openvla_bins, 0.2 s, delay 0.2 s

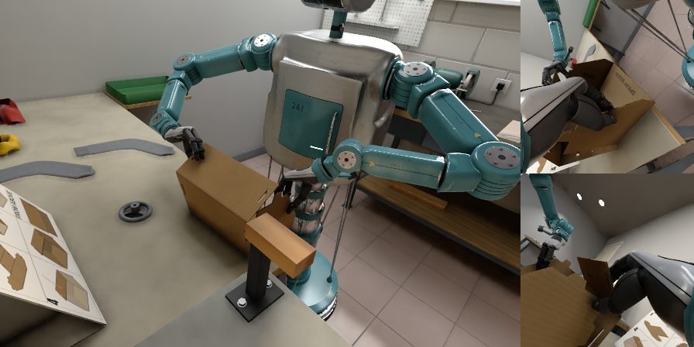R -175 -37 827, 42 87 -27, 37 -43 -82, 43, tips 15 17 124, 21 75 125, 4 76 125. L 72 92 804, -33 91 25, 73 42 -54, 0, tips 15 -39 124, 21 -51 125, 4 -52 124. Base. Camera 588, 9 -85 -52

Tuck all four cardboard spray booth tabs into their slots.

131 126 130 128 128 128 115 128 128 128 128 128 128 128 128 128 130 129 127 130 127 130 1 128 128 128 128 128 128 128 128 128 128 128 128
